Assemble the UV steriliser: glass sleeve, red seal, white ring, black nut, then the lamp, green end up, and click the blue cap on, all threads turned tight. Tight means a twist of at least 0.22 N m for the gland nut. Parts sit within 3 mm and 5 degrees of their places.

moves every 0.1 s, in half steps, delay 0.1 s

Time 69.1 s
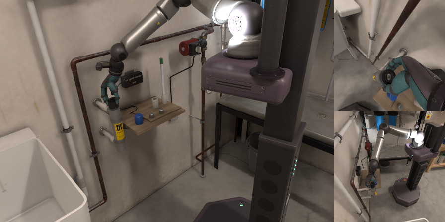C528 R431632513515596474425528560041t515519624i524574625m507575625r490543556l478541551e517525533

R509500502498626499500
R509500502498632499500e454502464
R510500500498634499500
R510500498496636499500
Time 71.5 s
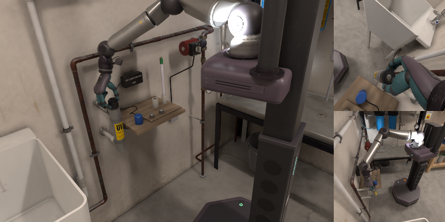C528 R431632512532594512429532437041t514518624i524574625m506576625r490543556l478541551e507531527

R503498505502554501500
hold
R504498501504508499500
hold
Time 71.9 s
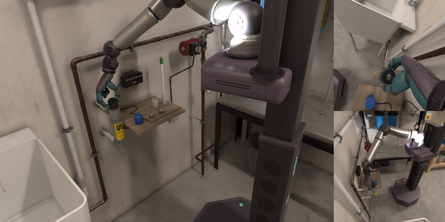C528 R431632513533594501413531463041t515519624i524574625m506576625r490543556l478541551e510525528

hold
Rt503513497i498494499m500493498
R504498501501498498500t501505500i499498500m500497500
R504498499501492498500t500499500i500501500m500501500
R504498499500484498500t500497500i500503500m500503500
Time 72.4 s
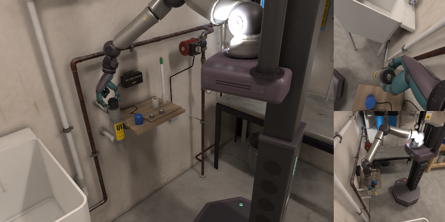C528 R431632513533594502413532463042t515518624i524575625m506576625r490543556l478541551e509524527

R503500497500460498500t500495500i500504500m500505500
R503500497500434500500t500494500i500505500m500505500r500498503l500498502
R503498495500404500500t500496500m500504500r500498506l500498505
R504496493500384500500i500502500m500501500r500498506l501498505
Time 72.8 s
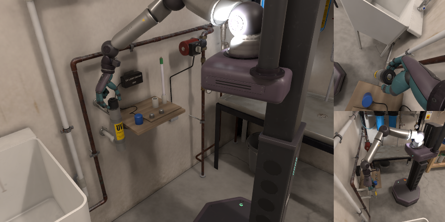C528 R431632513533594509423532445052t515514625i524579625m506581625r490542557l478541551e509529528

R506498492500372500500m500499500r500500503
R509498494500368500500r500500502
R510498498500368500500r500500502l500500502
R510498498500368500500t500501500
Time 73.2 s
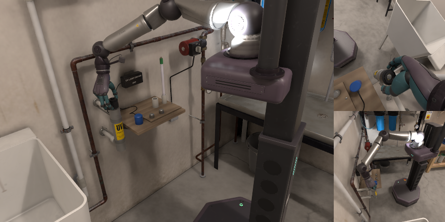C528 R431632512518594529480533408055t515512624i524581625m506582625r490540562l479539556e504537525

R510498500500368500500r500500502l500500502
R510498500500366500500r500500502l500500502
R509498504500366500500r500500502
R509498504500366500500
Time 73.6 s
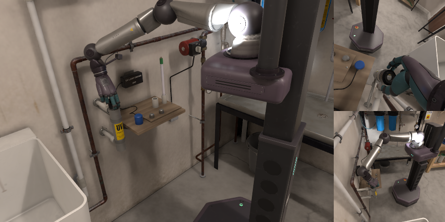C528 R432632513490594533554533422054t515512624i524581625m506581625r490540565l479539559e499539520

R508498506500368500500
R508498506500368500500
R506498509500368500500
R504498509500368498500
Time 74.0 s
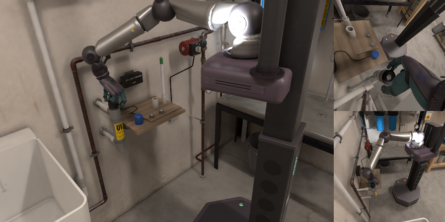C528 R432632513469594515593533486054t515512624i524581625m506581625r490540566l478539560e498535519

R502498510500368500500
R500498508500368500500
R500498506500368500500
R497498505502366500500
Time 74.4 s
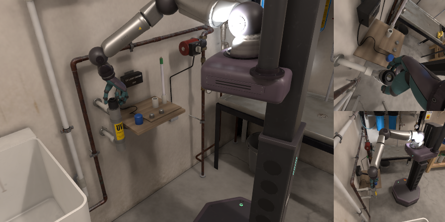C528 R432632513468594488574533559054t515512624i524581625m506581625r490540566l478539560e502530522

R497498505500366500500
R497498503500368500500
R497498503500368500500
R496498499500368502500
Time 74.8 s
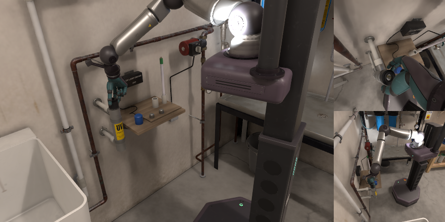C528 R431632513487594468507533594054t515512624i524581625m506581625r490540566l478539560e509526527

R496498499500372502500
R496498499500376502500
R496498499500394500500
R496498499500414500500
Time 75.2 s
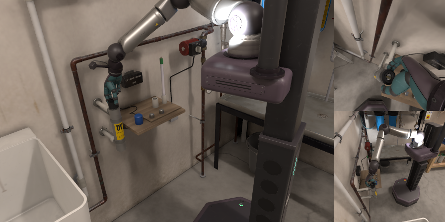C528 R431632513513594468438533571054t515512624i524581625m506581625r490540566l478539560e516527533

R500498498500444502500
R502498500500472502500
hold
hold
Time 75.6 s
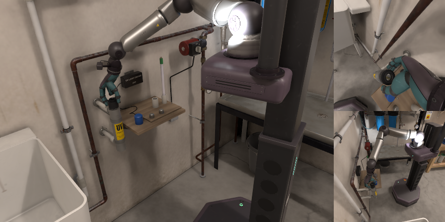C528 R431632514524594476415532541054t515512624i524581625m506581625r490540566l478539560e519532535

hold
Rt500505500i500495500m500495500
R502498500500502500500
R502498500500504500500i500495500m500495500
R502498500500506500500t500499500i500495500m500495500
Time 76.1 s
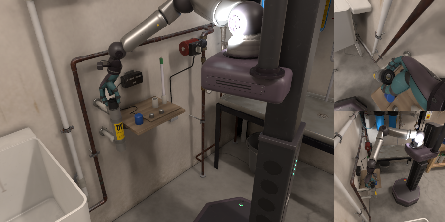C528 R431632513524594476415532541047t515515625i524578625m506578625r490540566l478539560e519532535

R502498500500514500500i500495500
R504498499500524500500t500503500i499499500m500499500
R506500500500548500500t501511499i499497500m500497499r500500498l501501498
R509500502500574500500t501517497i499494499m500493498r500500497
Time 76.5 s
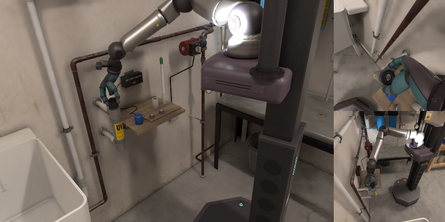C528 R431632513522594474418532547045t515515625i524575625m506576626r490540566l478539560e518530535

R509500504500602500500t501516497i499492499m500491498l501500497e471472474
R511500501500620500500t501517497i499490498m499489497r500500497l501500497e464480470
R511498501500634500500r500500497
R512498499500640500500i499490498r500500497l500500498
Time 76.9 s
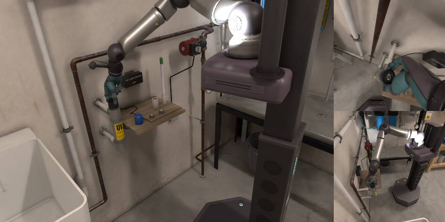C528 R431632513506594466455532583042t515518624i524574625m507576625r490540563l479539556e514525531

R512498497500642500500m500490498r500500497l500500498
R509498496500644500500
R509498494498644500500r500501497l500501498
R508498492498644500500
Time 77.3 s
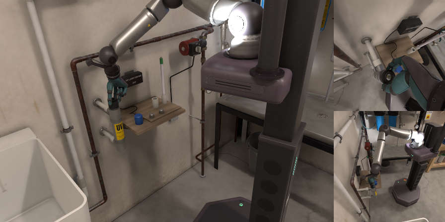C528 R432632513478594474534532589042t515518625i524573625m506575625r491540559l479539554e506525524

R506498492498642500500
R504498491500642500500i499492499r499501499l500501499
R502498491500642500500
R500498492500642500500
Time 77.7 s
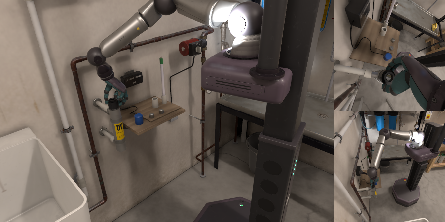C528 R432632513466594500590532530042t515518625i524573625m506575625r490541557l479541552e499531519

R498498492499642502500r500501499l500501499
R497498495499642502500
R495498497500642502500
R493498498500642502500
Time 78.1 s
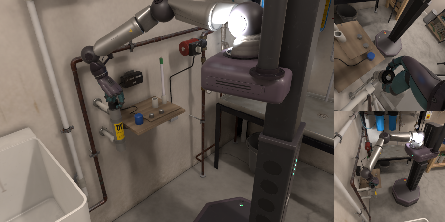C528 R432632512479594526581532450042t515518625i524573625m506575625r490542556l478542551e497537518

R494498500500642502500
R494498501500642502500
R495498505500642502500
R496498507500642500500
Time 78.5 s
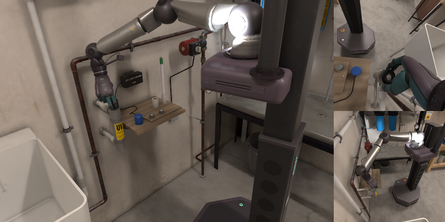C528 R431632512507594533514532406042t515518625i524573626m506575625r490542556l478542551e501539522

R496498507502642500500
R498498509502640500500
R500498508502620501500
R502498508500594502500
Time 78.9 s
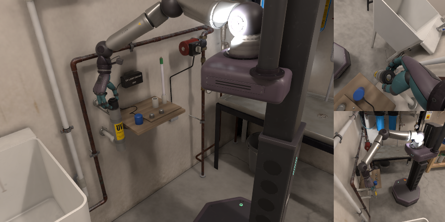C528 R431632512531594516437533429042t515518625i524574626m506575625r490542556l478542551e507533527

R503498505502558501500
R505498503502528500500
hold
hold
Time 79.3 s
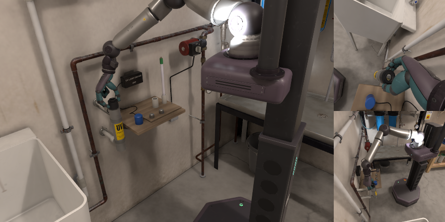C528 R431632513534594502413532463042t515518625i524574626m506575625r490542556l478542551e510525527

hold
Rt501510499i499495499m500494499
R504498501500496500500t500501500i500499500m500499500
R504498501500492500500t500498500i500502500m500502500
R504500501500484500500t500496500i500504500m500504500
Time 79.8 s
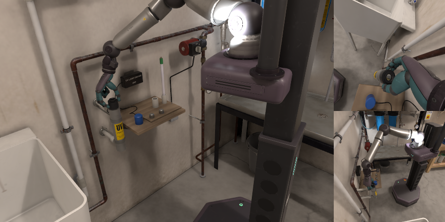C528 R431632513533594502413532463044t515517625i525575626m507576626r490542556l478542551e510525527

R503500497501460498500t500494500i500507500m500506500r500499502l500499501
R503500495501434498500i499507500m500506500r500499504l501498503
R504498493500404500500t500498500i499504500m500502500l501498506
R506498492500384500500i499500500r500499506l500499504
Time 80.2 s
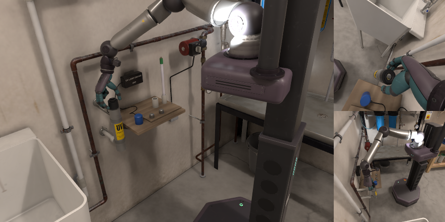C528 R431632513532594512427533440056t515511625i524582626m507583626r490541559l478540553e509529528

R508498492500372500500r500499505
R509498494500368500500t500501500r500499505l500500502
R509498496500366500500r500500502
R510498498500366500500r500500502
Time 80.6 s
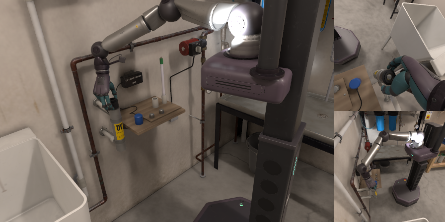C528 R431632512514594531489533406055t515512625i523582626m507582626r490540565l478540557e504538525

R510498500500366500500l500500501
R511500501500368498500
R511498503500368498500l501500501
R509498504500368500500e485478483
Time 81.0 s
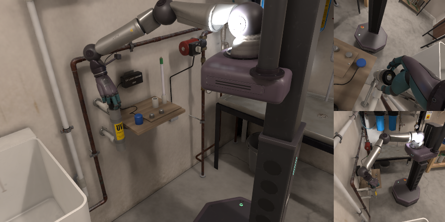C528 R432632513487594532562533428054t515512625i523582626m507582626r490540566l478540558e499540520

R508498506500368500500
R506498507500368500500l500499501
R506498507500366498500
R504498509500366500500
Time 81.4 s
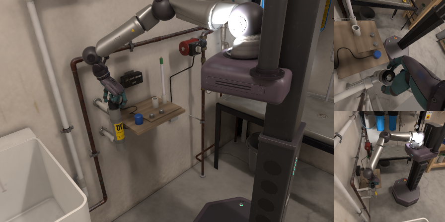C528 R432632513468594512594533496054t515512625i523582626m507582626r490540566l479539559e498535518

R504498509500368500500
R500498508500368500500
R500498506500368500500
R498498507500368500500
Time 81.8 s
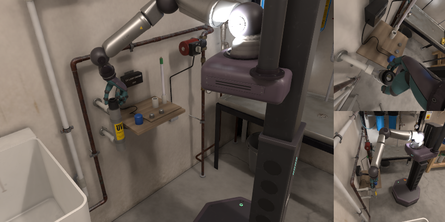C528 R432632513469594485567533566054t515512625i523582626m507582626r490540566l479539560e502529521

R497498505500368500500
R497498503500368500500
R497498503500366500500
R496498501500368500500
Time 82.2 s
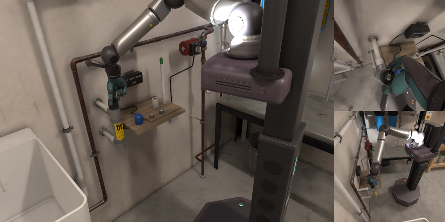C528 R431632513490594467498533594054t515512625i523582626m507582626r490540566l479539560e508525527

R496498499500372502500
R495498497500376502500
R496498499500392502500
R496498499500414502500
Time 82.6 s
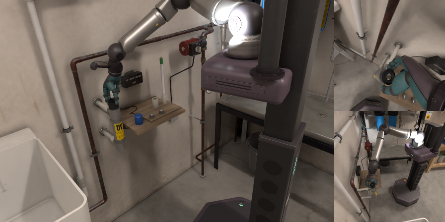C528 R431632513516594469432533565054t515512625i523582626m507582626r490540566l479539560e516527532

R500500498500444502500
hold
hold
hold
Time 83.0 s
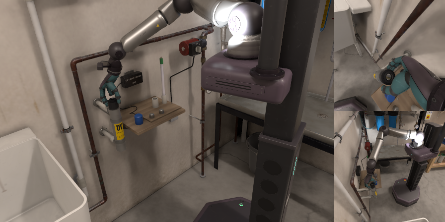C528 R431633513524594476414532541054t515512625i523582626m507582626r490540566l479539560e519532535

hold
Rt500505500i500495500m500494500
R502498500500502500500
R502498500500504500500i500495500m500494500
R502498500500506500500t500504500i500494500m500494500
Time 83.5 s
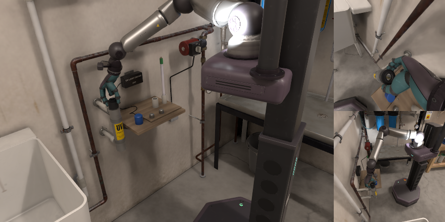C528 R431632513524594476415532541046t515516625i523577626m506577626r490540566l479539560e519532535

R502498500500514500500t500499500i500494500m500499500
R504498499500524500500t501503499i500498499m500498499
R506498500500548500500t501510498i500496499m500495498r500500498l500501498e489482490
R509498502500574500500t502517497i499493498m499491497r500500497l501500497
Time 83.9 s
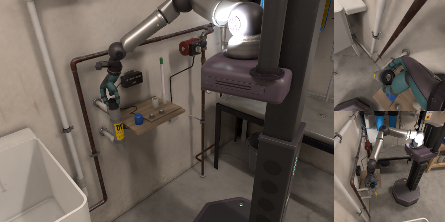C528 R431632513522594474419532550045t514516624i524575626m507576626r490540566l479539560e518531535

R509498504500600500500t502517497i499491498m499490497l501500497
R509498502500616500500t502517497i499490498m499489497r500500497l501501497
R511498501500630500500t501517497r500500497l501500497
R510498500500638500500i499491499r500500497l500500498
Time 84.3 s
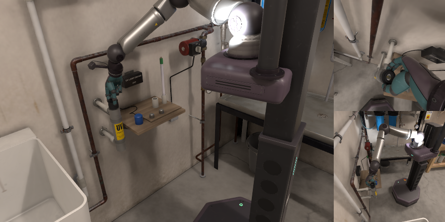C528 R431633513503594466462532587042t515518624i524574625m506575625r490540563l479540556e514526531

R512498499500642498500r500500497l500500498e454512466
R511496495500642498500
R509498494500644500500r500501497l500501498
R509498494500644500500
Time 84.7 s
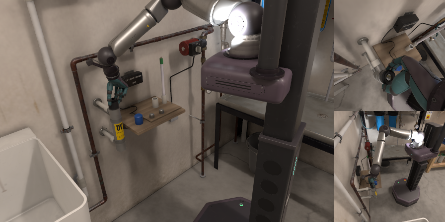C528 R432633513476594476541532585042t515517624i524574625m506575625r490540559l479540553e506526525

R506498492498642500500
R504498491498642500500m500491498r499501498l500501499
R502498491500642500500
R500498492500642502500
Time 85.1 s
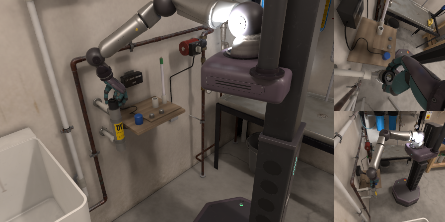C528 R432633513466594503592532522042t514517624i524573625m506575625r490541557l478541552e499531519

R498498492500642502500r500502499l500501499
R497498495500642502500
R495498495500642502500
R495498497500642502500
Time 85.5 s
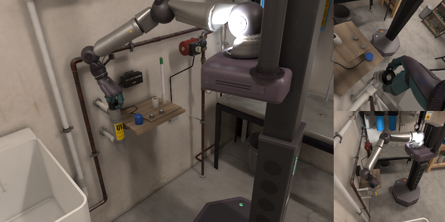C528 R432633512481594528576532444042t514518624i524574626m506575625r490543556l478542551e497538518

R494498500500642502500
R494498501500642502500
R495498503500642502500
R495498505500642502500
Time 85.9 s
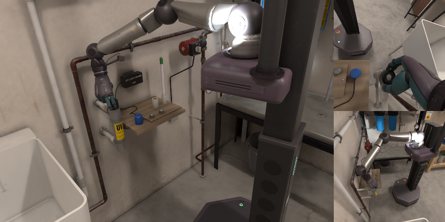C528 R431633512510594533506532406042t514518624i524574626m506575625r490543556l478542551e500539521

R496498507500642502500
R498498509502642500500
R500498508502624500500
R502498508500598500500
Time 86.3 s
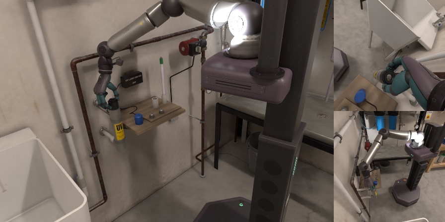C528 R431633512531594514432533435042t514518624i524574626m506575625r490543556l478542551e508533528

R503498505500560502500
R503498503502530500500
hold
Rt503517497i498491498
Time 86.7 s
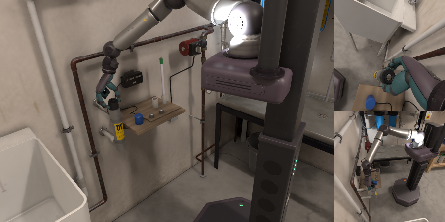C528 R431633513534594502413532463042t515518624i524574626m506575625r490543556l478542551e510526528

hold
Rt502515498i498493499m500491498
R504498501500498500500t500506499i500497499m500496499
Rt499499500i501500500m500501500
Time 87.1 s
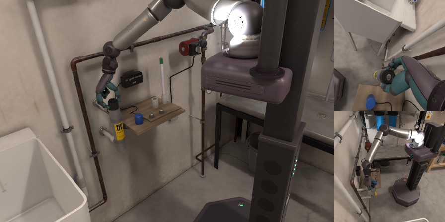C528 R431633513534594502413532463042t516518624i524574625m506575625r490543556l478542551e510526528

R504498501500494500500t499497500i501502500m500503500
R504498499502488500500t499495500i500504500m500504500
R503498497502466500500t499494500i499507500m500505500r500499504l500498503
R503498495500440498500t500497500i499506500m500504500l500499503
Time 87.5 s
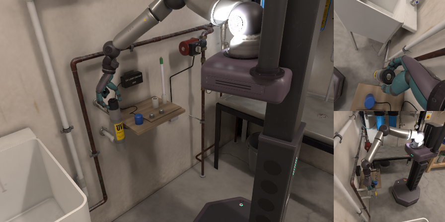C528 R431633513533594504415532459050t515514624i525578625m506579625r490543556l478542551e510526528

R502498493500410498500i499503500m500502500r500498507l501498506e480550493
R504500493500386500500l501499503
R508498492500374500500i500499500r500501503
R509498494500368500500r500500502l500500502
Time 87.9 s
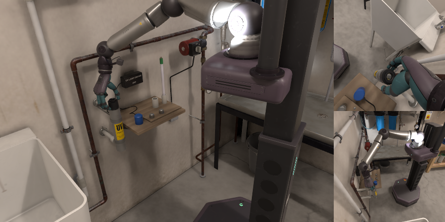C528 R431633513526594522450533420055t515512624i523582625m506582625r490541563l479540556e507533527

R509498496500368500500r500500502
R510500498500366500500
R510498500500366500500r500499501l500500502
R510498500500366498500r500499501
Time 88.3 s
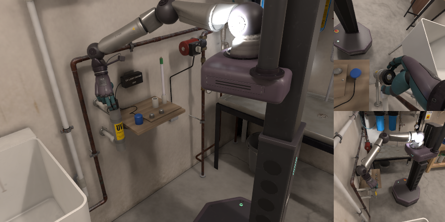C528 R431633513502594535524533409055t515512624i524582626m506582625r490541565l478540558e501539522

R511498501500368498500
R509498504500368498500l501499501
R508498506500368500500
R508498506500368500500
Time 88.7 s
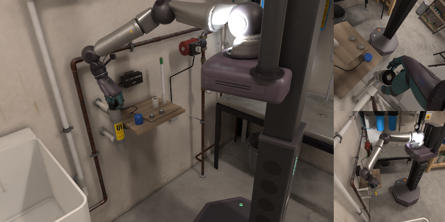C528 R432633513477594525583533455055t515512624i524582626m506582625r490540566l479539560e498539519

R506498507500368500500
R506498509500368500500
R502498510500366500500
R502498510500366500500
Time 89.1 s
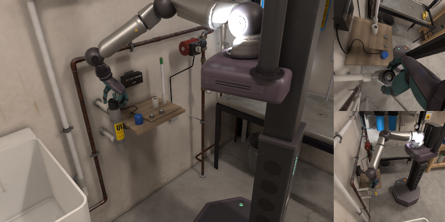C528 R432633513465594500590533530055t515512624i524582626m506582625r490540566l479539560e499533520

R500498506500368500500
R500498506500368500500
R497498505500368500500
R497498505500368500500
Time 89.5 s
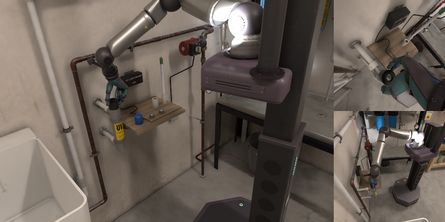C528 R432633513476594475539533586055t515512624i524582626m506582625r490540566l479539560e505528524

R495498503500368500500
R494498501500368500500
R496498499500370502500
R495498497500374502500
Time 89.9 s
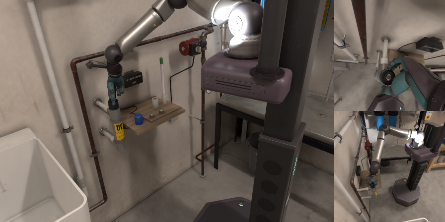C528 R431633513503594465464533587055t515512624i524582626m506582625r490540566l479539560e512526530

R495498497500388502500
R498498499500408502500
R500500498500438502500
hold
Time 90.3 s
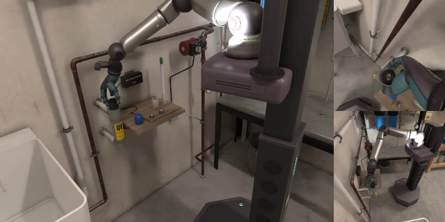C528 R431633513522594474418533548055t515512624i524582626m506582625r490540566l479539560e518531535

R502498500500488500500
hold
R502498500
Rt500501500i500499500m500499500
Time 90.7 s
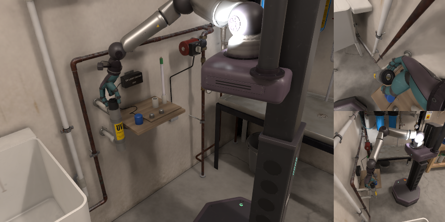C528 R431633513525594476414533540055t515512624i524582626m506582625r490540566l479539560e519532536

R502498500500502500500t500505500i500495500m500495500
hold
R502498500500504500500t500505500i500495500m500495500
R504500499500504500500t500504500i500495500m500495500
R504500499500510500500t500499500i500495500m500495500
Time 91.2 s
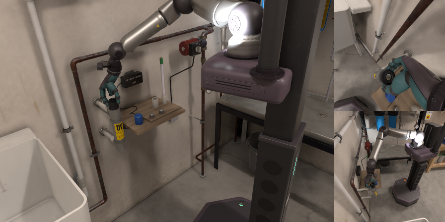C528 R431633513524594476415533541045t515516624i524577626m506576625r490540566l479539560e519532536

R504498499500518500500t500501500i500499500m500499500
R504498499500536500500t501513498i499494499m500495498r500501499l500501498
R506498500500558500500t502524495i499490498m500490497r500500497l500500497
R509500502500584500500t503529493i498486497m499486496l501500497
